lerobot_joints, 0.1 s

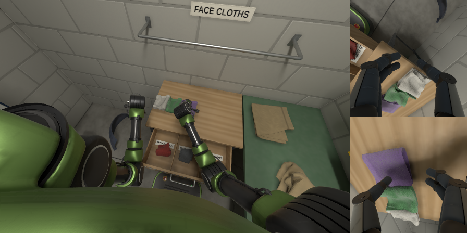R joints -38 14 89 -39 -64 -131, 576 52 875, 24 -3 -97, -96 11 -24, 72, tips 0 -45 146, 12 44 147, -12 44 147. L joints 13 -2 116 -20 -68 -156, 509 365 907, 13 10 -99, 78 60 17, 34, tips 0 26 146, 12 -25 147, -12 -25 147. Torso joints 648. Base. Head 14 60. Camera 98 17 1637, 48 12 -87, 24 -97 0
{"right_j1.pos": -37.5, "right_j2.pos": 13.9, "right_j3.pos": 89.0, "right_j4.pos": -38.5, "right_j5.pos": -63.9, "right_j6.pos": -131.3, "right_grip.pos": 57, "right_thumb_x.pos": 0.0, "right_thumb_y.pos": -45.4, "right_thumb_z.pos": 145.7, "right_index_x.pos": 11.5, "right_index_y.pos": 44.4, "right_index_z.pos": 146.7, "right_middle_x.pos": -11.5, "right_middle_y.pos": 43.8, "right_middle_z.pos": 146.7, "left_j1.pos": 13.0, "left_j2.pos": -2.5, "left_j3.pos": 116.0, "left_j4.pos": -19.9, "left_j5.pos": -67.7, "left_j6.pos": -155.6, "left_grip.pos": 27, "left_thumb_x.pos": 0.0, "left_thumb_y.pos": 26.3, "left_thumb_z.pos": 145.8, "left_index_x.pos": 11.5, "left_index_y.pos": -24.9, "left_index_z.pos": 146.9, "left_middle_x.pos": -11.5, "left_middle_y.pos": -25.0, "left_middle_z.pos": 146.6, "t1.pos": 648.4, "forward.pos": 0.0, "left.pos": 0.0, "turn_left.pos": 0.0, "pan.pos": 13.9, "tilt.pos": 60.0}

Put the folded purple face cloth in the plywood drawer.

{"right_j1.pos": -37.4, "right_j2.pos": 14.0, "right_j3.pos": 88.8, "right_j4.pos": -38.5, "right_j5.pos": -63.8, "right_j6.pos": -131.3, "right_grip.pos": 55, "right_thumb_x.pos": 0.0, "right_thumb_y.pos": -41.4, "right_thumb_z.pos": 145.7, "right_index_x.pos": 11.5, "right_index_y.pos": 40.3, "right_index_z.pos": 146.7, "right_middle_x.pos": -11.5, "right_middle_y.pos": 39.8, "right_middle_z.pos": 146.6, "left_j1.pos": 13.0, "left_j2.pos": -2.5, "left_j3.pos": 116.1, "left_j4.pos": -19.9, "left_j5.pos": -67.8, "left_j6.pos": -155.6, "left_grip.pos": 27, "left_thumb_x.pos": 0.0, "left_thumb_y.pos": 26.2, "left_thumb_z.pos": 145.8, "left_index_x.pos": 11.5, "left_index_y.pos": -25.0, "left_index_z.pos": 147.1, "left_middle_x.pos": -11.5, "left_middle_y.pos": -24.7, "left_middle_z.pos": 146.5, "t1.pos": 648.4, "forward.pos": 0.0, "left.pos": 0.0, "turn_left.pos": 0.0, "pan.pos": 14.0, "tilt.pos": 60.0}
